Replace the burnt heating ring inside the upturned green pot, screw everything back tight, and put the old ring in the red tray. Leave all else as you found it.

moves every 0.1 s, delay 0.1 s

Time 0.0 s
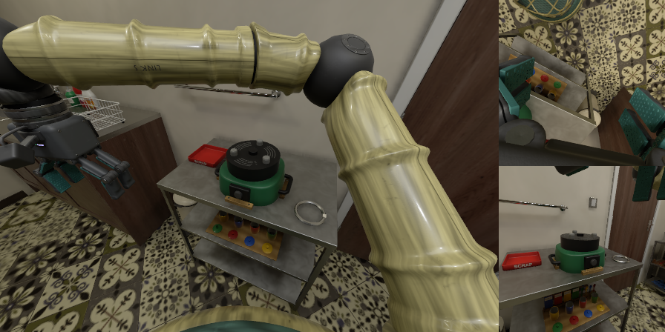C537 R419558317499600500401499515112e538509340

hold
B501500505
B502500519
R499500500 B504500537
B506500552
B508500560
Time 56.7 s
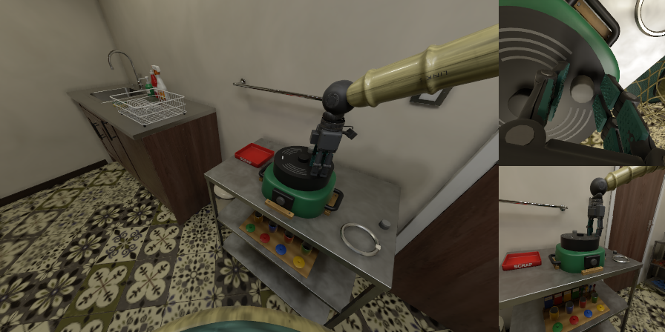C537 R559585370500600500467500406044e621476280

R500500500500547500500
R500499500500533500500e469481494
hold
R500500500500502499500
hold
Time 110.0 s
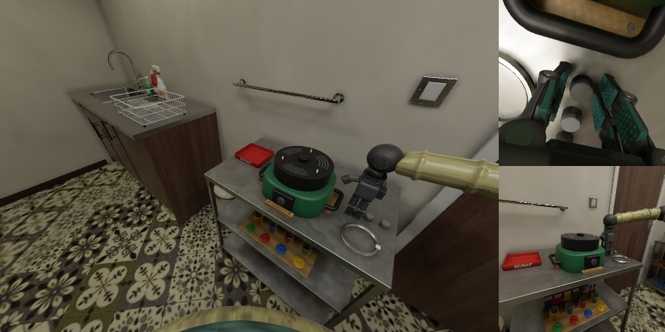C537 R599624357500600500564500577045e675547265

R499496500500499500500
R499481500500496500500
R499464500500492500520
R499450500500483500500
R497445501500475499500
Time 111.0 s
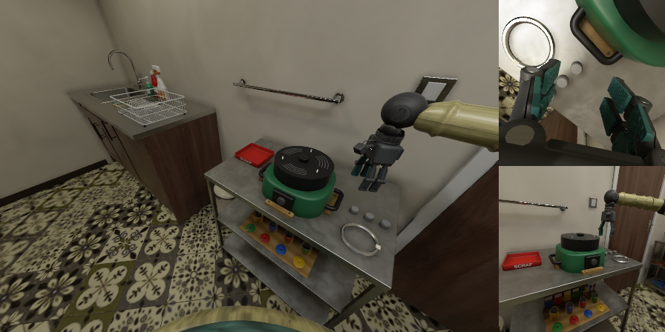C537 R593587361500600500513500599064e671534268

R456479529500471500500
R453489531500472500500
R453496532500472500500
R453500531501472500500
R453502531501472500500
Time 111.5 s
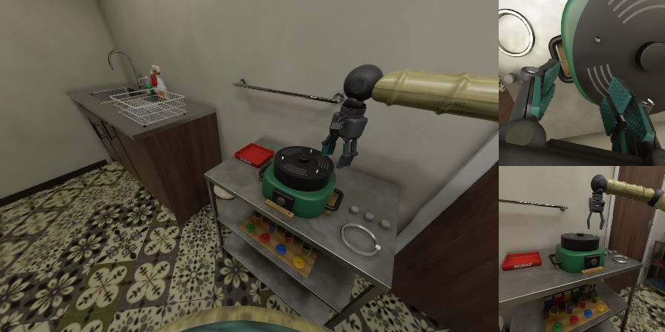C537 R570576376500600499459501591064e655522291

R459502527500472500500e472502538
R468501521500474501500
R482501512501484501500
hold
hold
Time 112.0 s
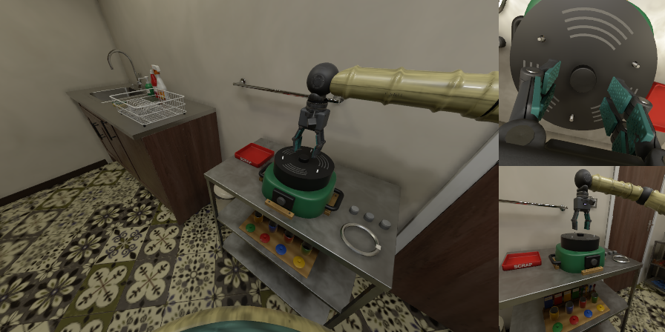C537 R551577389500600500423501564064e642521309

R500500500500500500500
hold
R500500500
hold
hold
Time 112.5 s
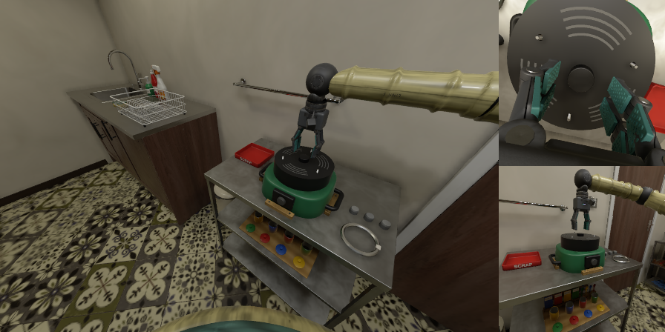C537 R551577389500600500422500563064e642522309

R500500500
hold
hold
R501510500
R501520501
R500521501
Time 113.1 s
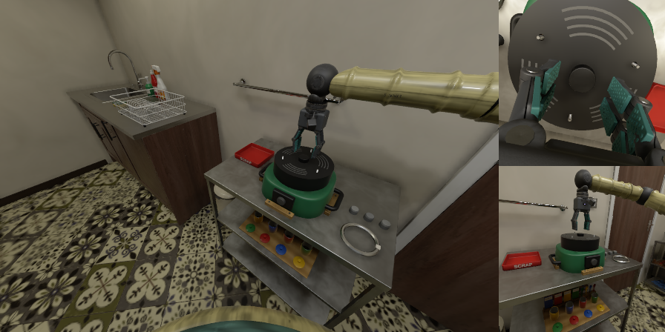C537 R552579389500600500422500563064e642522309

R499515500500500500460
R499507499500500500460
R500502500500500500460
R500500500500500500460
R500500500500500500490
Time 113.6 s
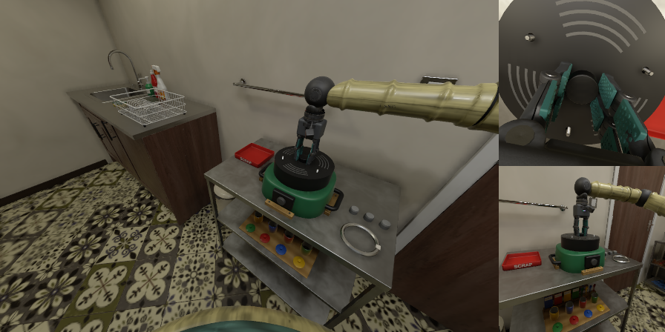C537 R552585389500600500423500563038e643525310

R499500500500500500490
R499500500500500500490
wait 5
R500491500
R500482500
R499471499
R499465499
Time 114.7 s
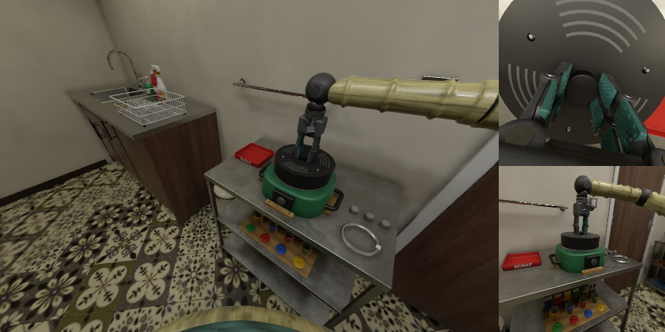C537 R552582389500600500423500563037e642523309

R499461500
R499465500
R500478500
R500493500
hold
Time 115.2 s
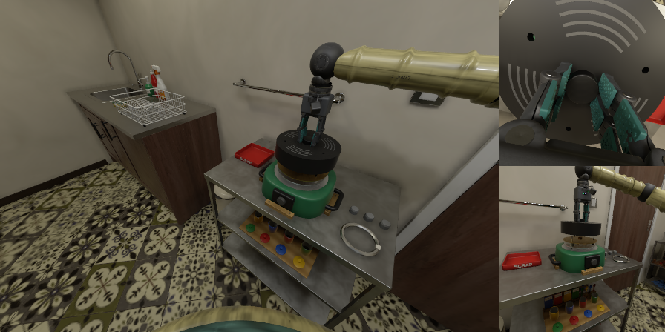C537 R552565389500600500423500563037e640517307

hold
hold
hold
R499499500
hold
hold
